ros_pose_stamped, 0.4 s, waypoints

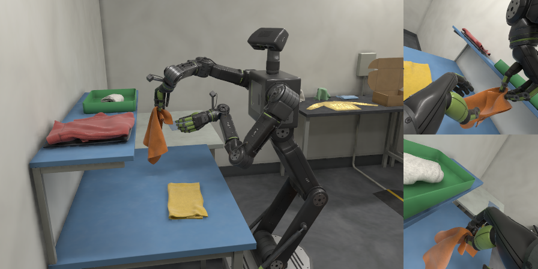R 577 -40 1162, 16 -10 -98, 25 -96 13, 6, tips 13 36 125, 21 57 126, 4 57 126, -12 51 122, -28 53 109. L 479 -5 1100, 92 -34 -20, -35 -94 0, 40, tips 15 -19 124, 21 -75 125, 4 -75 125, -13 -75 122, -28 -77 109. Base. Camera 624 1635 1574, -14 -94 -31, -99 16 -1
right_pose: {position: {x: 0.5774, y: -0.0395, z: 1.1622}, orientation: {x: 0.987, y: 0.129, z: 0.073, w: 0.058}}
right_gripper: {position: 0.0064}
right_thumb: {thumb_x: 0.0134, thumb_y: 0.0358, thumb_z: 0.1249}
right_index: {index_x: 0.0210, index_y: 0.0569, index_z: 0.1257}
right_middle: {middle_x: 0.0041, middle_y: 0.0575, middle_z: 0.1255}
right_ring: {ring_x: -0.0124, ring_y: 0.0508, ring_z: 0.1218}
right_little: {little_x: -0.0275, little_y: 0.0527, little_z: 0.1094}
left_pose: {position: {x: 0.4794, y: -0.0050, z: 1.0995}, orientation: {x: 0.764, y: -0.137, z: 0.621, w: 0.110}}
left_gripper: {position: 0.0403}
left_thumb: {thumb_x: 0.0151, thumb_y: -0.0193, thumb_z: 0.1239}
left_index: {index_x: 0.0211, index_y: -0.0745, index_z: 0.1251}
left_middle: {middle_x: 0.0040, middle_y: -0.0746, middle_z: 0.1250}
left_ring: {ring_x: -0.0128, ring_y: -0.0751, ring_z: 0.1216}
left_little: {little_x: -0.0277, little_y: -0.0775, little_z: 0.1091}
base: {forward: 0.0000, left: 0.0000, turn_left: 0.000}

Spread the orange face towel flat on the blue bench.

right_pose: {position: {x: 0.5778, y: -0.0396, z: 1.1614}, orientation: {x: 0.987, y: 0.129, z: 0.073, w: 0.058}}
right_gripper: {position: 0.0000}
right_thumb: {thumb_x: 0.0147, thumb_y: 0.0388, thumb_z: 0.1236}
right_index: {index_x: 0.0207, index_y: 0.0543, index_z: 0.1250}
right_middle: {middle_x: 0.0041, middle_y: 0.0572, middle_z: 0.1252}
left_pose: {position: {x: 0.4907, y: -0.0373, z: 1.0955}, orientation: {x: 0.754, y: -0.116, z: 0.639, w: 0.100}}
left_gripper: {position: 0.0400}
left_thumb: {thumb_x: 0.0152, thumb_y: -0.0198, thumb_z: 0.1239}
left_index: {index_x: 0.0210, index_y: -0.0727, index_z: 0.1250}
left_little: {little_x: -0.0276, little_y: -0.0769, little_z: 0.1091}
base: {forward: -0.0002, left: 0.0000, turn_left: 0.000}
